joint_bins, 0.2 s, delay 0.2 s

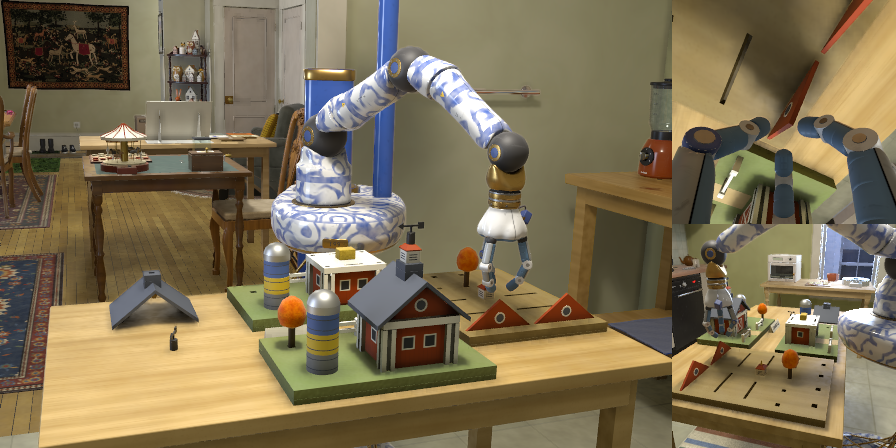R joints -41 55 -5 68 5 58 14, 521 361 89, -1 0 -100, 94 35 -1, 30, tips 0 -23 147, 20 12 147, -20 11 147. Torso joints 581. Base. Camera 1902 88 488, -98 -3 -21, -3 100 2

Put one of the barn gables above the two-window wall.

128 128 128 127 128 128 128 55 128 128 128 128 128 128 128 128 128 128 128 128 128
